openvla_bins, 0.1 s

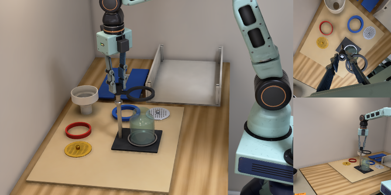R -94 -42 1513, 2 88 48, 74 -34 58, 27. Camera 913, -3 -88 -48

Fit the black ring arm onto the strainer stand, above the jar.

128 130 129 128 128 128 34
